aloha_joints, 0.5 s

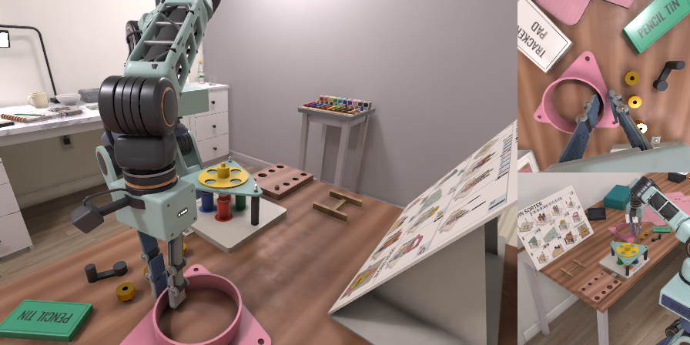R joints 12 74 -42 61 48 61 24, 579 -333 809, 0 0 -100, -98 -21 0, 24. Torso joints 389. Base. Camera 895 -495 1153, -59 70 -40, 76 65 2
[0.201, 1.291, -0.739, 1.061, 0.833, 1.067, 0.418, 0.17, 0.389, 0.000, 0.000, 0.000]

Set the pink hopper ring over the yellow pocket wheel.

[0.206, 1.289, -0.734, 1.062, 0.836, 1.066, 0.412, 0.00, 0.389, 0.000, 0.000, 0.000]
